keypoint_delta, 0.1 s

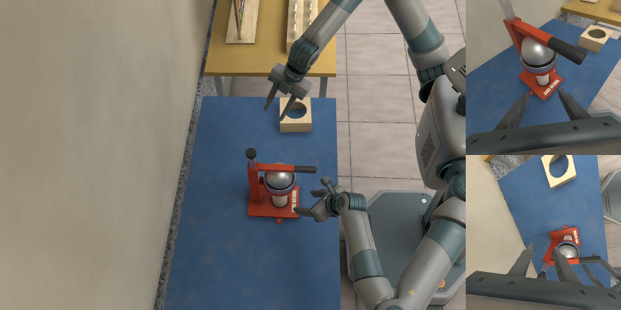R 20 1205 975, -36 93 -8, 80 27 -53, 50. L 110 1420 743, -44 77 46, 72 0 70, 78. Base. Camera 1581, -8 83 56, 100 10 0

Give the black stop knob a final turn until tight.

done
